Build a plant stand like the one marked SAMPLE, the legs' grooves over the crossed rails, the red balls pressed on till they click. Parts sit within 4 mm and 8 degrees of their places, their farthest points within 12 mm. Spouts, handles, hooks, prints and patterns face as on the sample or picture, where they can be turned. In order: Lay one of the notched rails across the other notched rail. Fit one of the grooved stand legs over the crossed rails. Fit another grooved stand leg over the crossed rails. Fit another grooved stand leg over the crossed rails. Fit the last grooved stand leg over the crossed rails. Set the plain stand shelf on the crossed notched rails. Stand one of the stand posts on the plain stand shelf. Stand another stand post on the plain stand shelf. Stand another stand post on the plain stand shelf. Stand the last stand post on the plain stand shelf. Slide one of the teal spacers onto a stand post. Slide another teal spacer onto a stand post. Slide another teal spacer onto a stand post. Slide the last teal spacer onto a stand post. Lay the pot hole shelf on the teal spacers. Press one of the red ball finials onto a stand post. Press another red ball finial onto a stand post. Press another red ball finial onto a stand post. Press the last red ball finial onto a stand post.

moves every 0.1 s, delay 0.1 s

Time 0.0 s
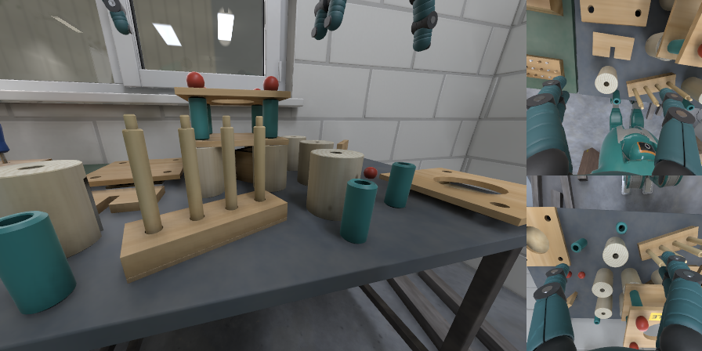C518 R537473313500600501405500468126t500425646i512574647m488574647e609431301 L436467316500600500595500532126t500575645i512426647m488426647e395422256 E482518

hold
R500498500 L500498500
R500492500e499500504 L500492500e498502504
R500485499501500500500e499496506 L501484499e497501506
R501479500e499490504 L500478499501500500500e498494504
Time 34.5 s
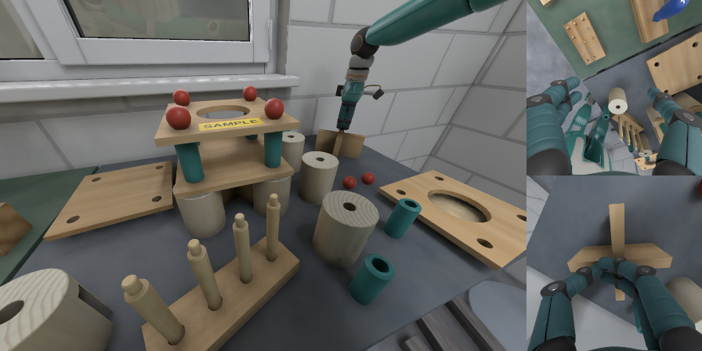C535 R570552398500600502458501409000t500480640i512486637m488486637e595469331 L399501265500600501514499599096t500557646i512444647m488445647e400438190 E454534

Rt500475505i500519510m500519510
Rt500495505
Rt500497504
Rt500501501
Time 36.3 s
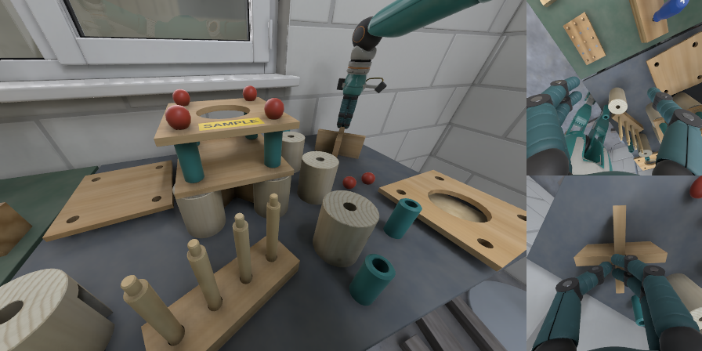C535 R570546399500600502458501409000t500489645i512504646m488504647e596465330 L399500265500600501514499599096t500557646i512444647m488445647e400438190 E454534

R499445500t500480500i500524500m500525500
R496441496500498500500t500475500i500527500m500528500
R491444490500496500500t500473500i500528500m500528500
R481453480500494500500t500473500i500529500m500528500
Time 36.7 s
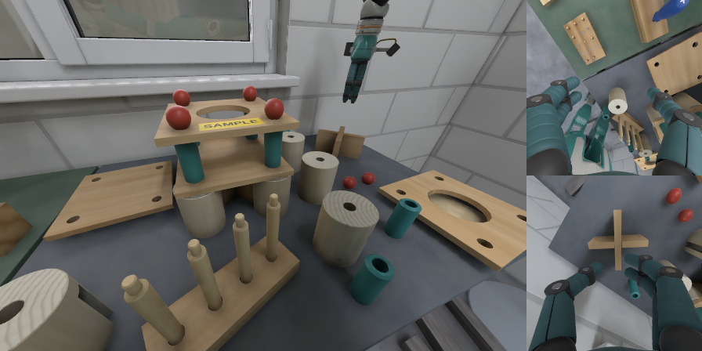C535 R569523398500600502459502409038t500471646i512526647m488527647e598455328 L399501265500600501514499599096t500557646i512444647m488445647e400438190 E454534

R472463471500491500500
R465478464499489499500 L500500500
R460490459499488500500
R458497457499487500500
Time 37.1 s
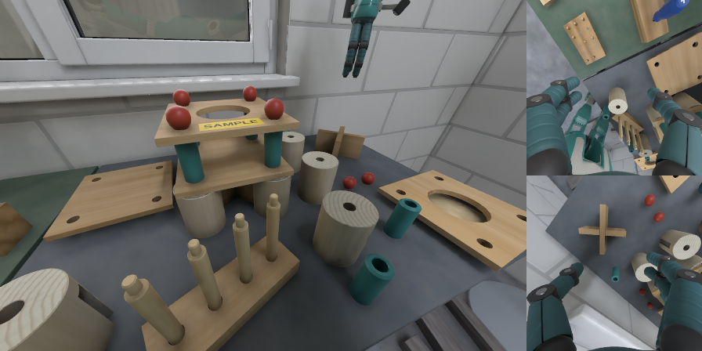C535 R558506387500600502470502405091t500445646i512554647m488553647e602446324 L399501265500600501514499599096t500557646i512444647m488445647e400438190 E454534

R459499456499486500500
R458501456499486500500
R457501456499487500500
R458500456499487500500e489508510
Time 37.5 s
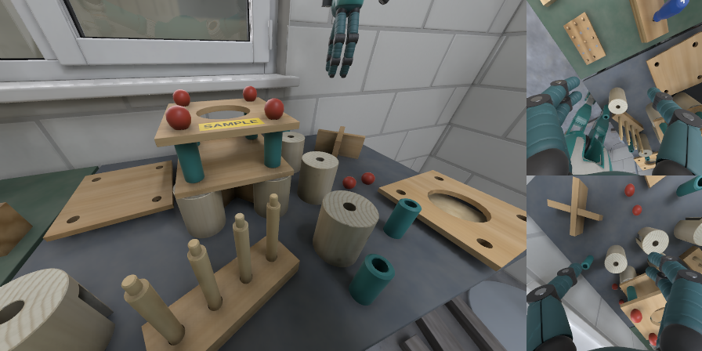C535 R540505367500600502490502400093t500444646i512555647m488554647e602445324 L399500265500600501514499599096t500557646i512444647m488445647e400438190 E454534

R459500457499486500500e484510513
R458500457499486500500
R458501456499487500500
R458500457499487501500
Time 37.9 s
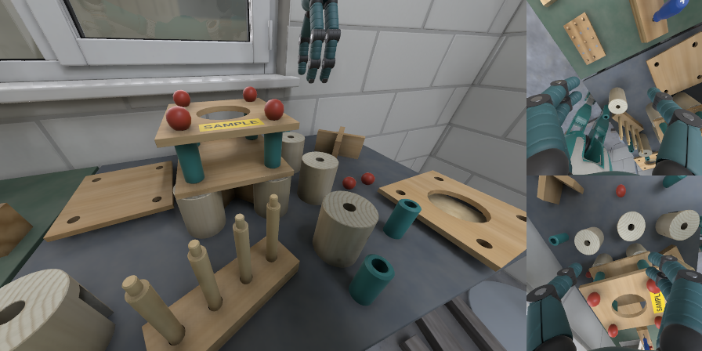C535 R522505348500600502511502401093t500444646i512555647m488554647e595450329 L399501265500600501514499599096t500557646i512444647m488445647e400438190 E454534

R458500457499487500500
R458500456499487500500
R458500456499486500500
R458500457499486500500e446512511
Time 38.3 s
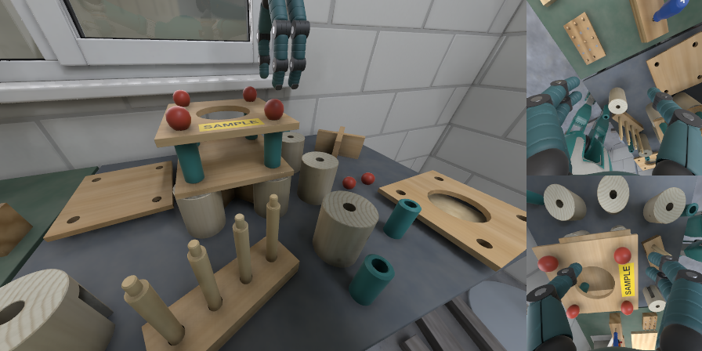C535 R504505329500600501530501405093t500444646i512555647m488554647e577459337 L399501265500600501514499599096t500557646i512444647m488445647e400438190 E454534

R458500457499487500500e445501506
R458500456499487500500e443497501
R457499456500487501500e442496496
R458501456499487501500e443492492
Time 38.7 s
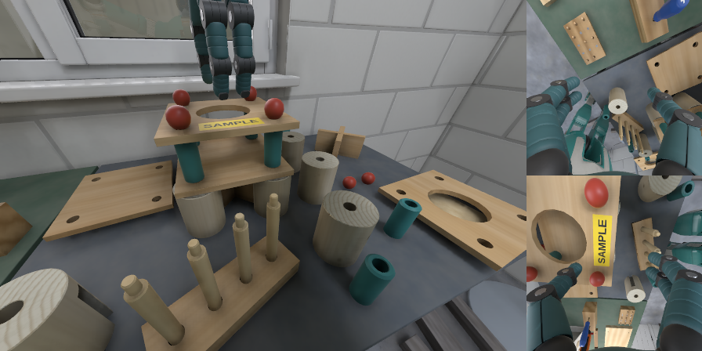C535 R486504309500600501549500413093t500444646i512555647m488554647e553461340 L399500265499600501514499599096t500557646i512444647m488445647e400437190 E454534

R458500456499486501500e442493488
R458499457499486500500e442498483
R458500456499486500500e443501478
R458502456500487501500e447501473
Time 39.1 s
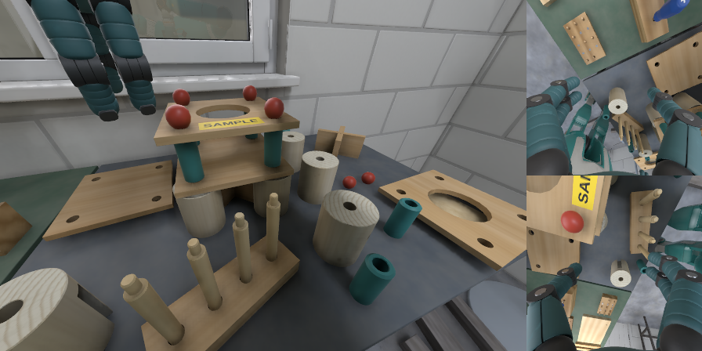C535 R468504290500600500566500425093t500444646i512555647m488554647e527459334 L399500265500600500514500599096t500557646i512444647m488445647e400438190 E454534

R460508458500488501500e452504471
R463519462499488501500e459510472
R470533469499490501500
R480546479500494501500
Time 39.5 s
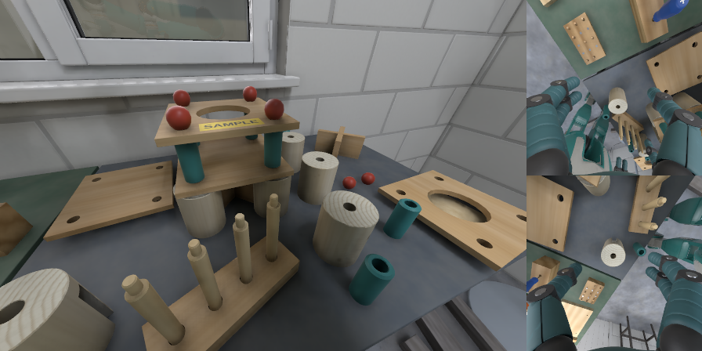C535 R451508272500600500579500438093t500444646i512555647m488554647e506461322 L399501265500600501514499599096t500557646i512444647m488445647e400438191 E454534

R488552488500497501500
R495548495
R499540499
R501529500
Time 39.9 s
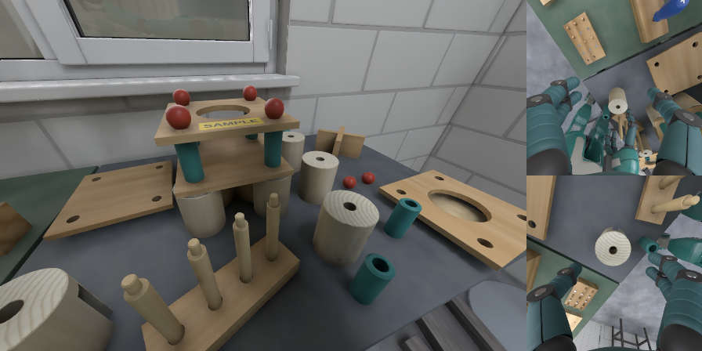C535 R444529265500600500583500444093t500444646i512555647m488554647e500472316 L399500265500600501514499599096t500557646i512444647m488445647e400437190 E454534

R501518500
R500508500
hold
hold
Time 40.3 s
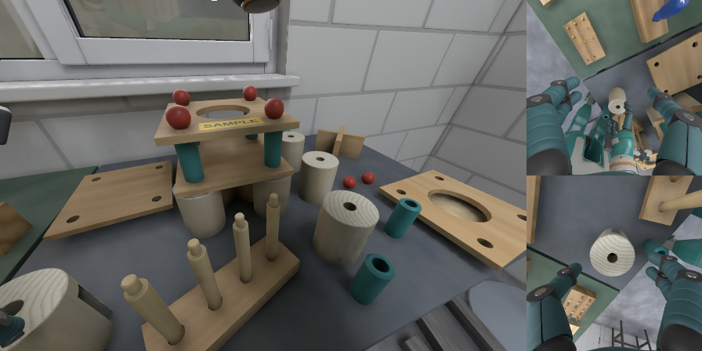C535 R445538265499600500583500444093t500444646i512555647m488554647e501477316 L399500265500600501514499599096t500557646i512444647m488445647e400437190 E454534

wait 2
R500501500500503500500
R499503500500506499500
R498505500500511499500
R498506500500514500500
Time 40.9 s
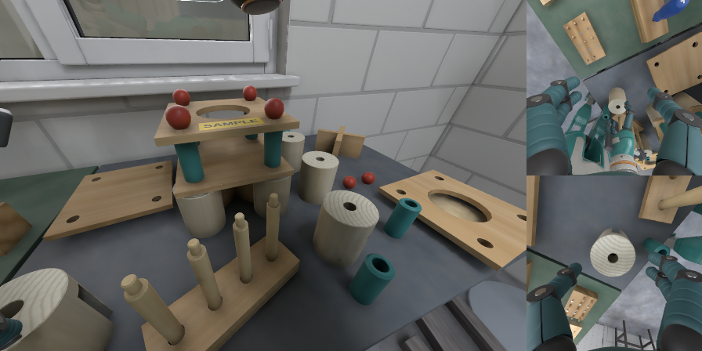C535 R444538265500600500580500440093t500444646i512555647m488554647e501478316 L399500265500600501514499599096t500557646i512444647m488445647e400438190 E454534

R499510500500512500500
R499515500500509500500
R500520500500505500500
R500522500t500505500i500496500m500497500
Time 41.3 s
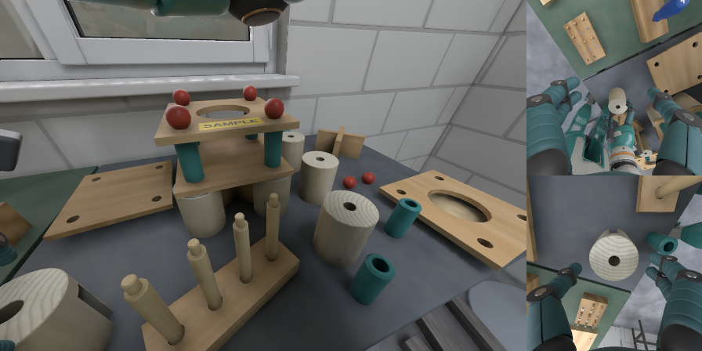C535 R444542265500600500568500427093t500444646i512555647m488554647e501481315 L399500265500600501514499599096t500557646i512444647m488445647e400438190 E454534

R500520500t500513500i500488500m500489500
R500514501
R500507500i500489500m500489500
Rt500500501i500496500m500496500
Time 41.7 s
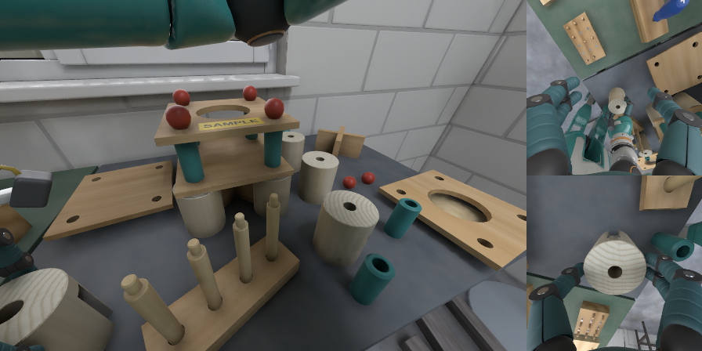C535 R444550265500600500567500426077t500453646i512547647m488547647e501485314 L399500265500600501514499599096t500557646i512444647m488445647e400437190 E454534

Rt500518499i500484499m500484499
Rt500535493i500472496m500472496
Rt500540489i500468494m500468494
R500499500t500541488i500465492m500465492
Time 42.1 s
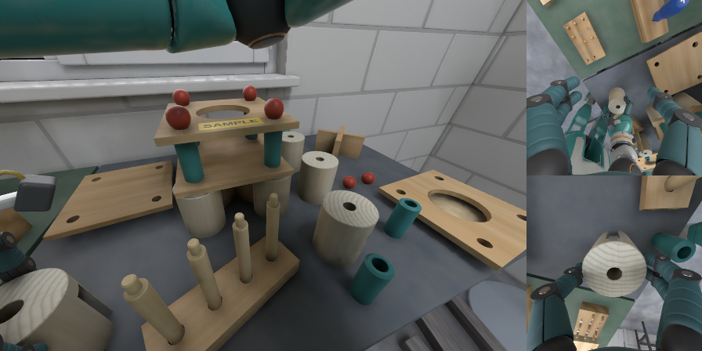C535 R444551265500600500567500426074t500453646i512545647m488545647e501485314 L399500265500600501514499599096t500557646i512444647m488445647e400438190 E454534

R500494500t500543487i500464492m500464492
R500486500
R500474500t500542488
R500463500e497477504
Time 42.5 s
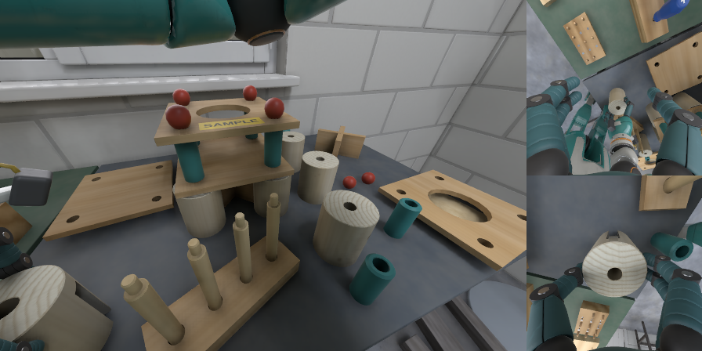C535 R444548265500600500567500426073t500454645i512544646m488545647e501484314 L399500265500600501514499599096t500557646i512444647m488445647e400437190 E454534

R500452500e496471504
R500445500e497469503
R500441500e497468502
R500439500e497466500
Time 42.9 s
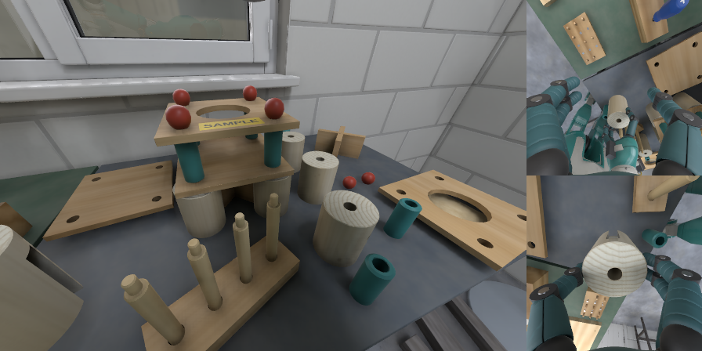C535 R444530265500600500567500426073t500454645i512544646m488545647e500473316 L399500265500600501514499599096t500557646i512444647m488445647e400437190 E454534

R501440500e497466499
R501441502e500459499
R505443507500502500500e507455503
R511445514500504500500e516454507
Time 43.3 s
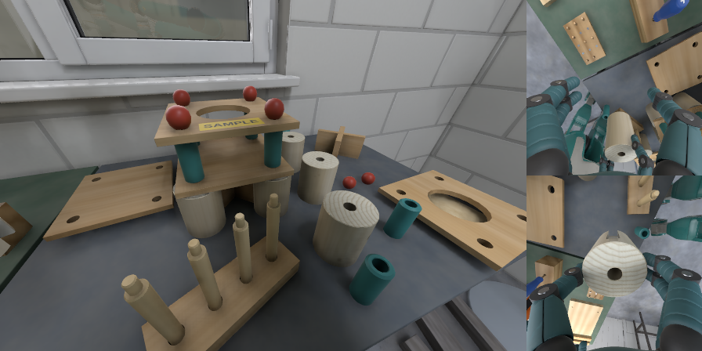C535 R444504266500600500567500426073t500454645i512544646m488545647e499458316 L399501265500600501514499599096t500557646i512444647m488445647e400438190 E454534

R519458525499508500500e528463515
R526468535499511500500e537476522
R532483543499512500500e543492527
R535493547499513500500e548500529
